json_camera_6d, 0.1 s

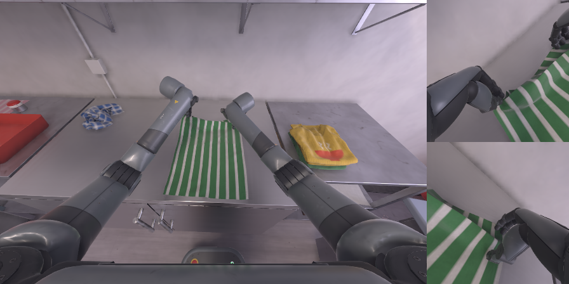R 113 -112 815, 0 67 74, -1 -74 67, 53, tips 17 12 124, 27 81 125, 6 81 125, -16 82 121. L -132 -144 743, -1 67 74, -9 74 -67, 0, tips 14 -42 122, 24 -51 125, 6 -55 124, -13 -48 121. Base. Head 0 49. Camera 555, 0 -66 -75
{"right": {"position": [0.113, -0.112, 0.815], "rotation": [-1.000, 0.008, -0.003, -0.009, -0.739, 0.674], "gripper": 0.053, "thumb": [0.017, 0.012, 0.124], "index": [0.027, 0.081, 0.125], "middle": [0.006, 0.081, 0.125], "ring": [-0.016, 0.082, 0.121]}, "left": {"position": [-0.132, -0.144, 0.743], "rotation": [0.996, 0.072, -0.049, -0.087, 0.737, -0.670], "gripper": 0.000, "thumb": [0.014, -0.042, 0.122], "index": [0.024, -0.051, 0.125], "middle": [0.006, -0.055, 0.124], "ring": [-0.013, -0.048, 0.121]}, "base": [0.000, 0.000, 0.000], "head": [0.000, 0.849]}

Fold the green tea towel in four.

{"right": {"position": [0.113, -0.108, 0.818], "rotation": [-1.000, 0.008, -0.003, -0.008, -0.733, 0.680], "gripper": 0.051, "thumb": [0.017, 0.015, 0.124], "index": [0.027, 0.079, 0.125], "middle": [0.006, 0.079, 0.125], "ring": [-0.016, 0.079, 0.121]}, "left": {"position": [-0.132, -0.145, 0.745], "rotation": [0.996, 0.072, -0.049, -0.086, 0.736, -0.671], "gripper": 0.000, "thumb": [0.021, -0.072, 0.106], "index": [0.022, -0.029, 0.114], "middle": [0.006, -0.046, 0.120], "ring": [-0.013, -0.048, 0.121]}, "base": [0.000, 0.000, 0.001], "head": [-0.002, 0.849]}
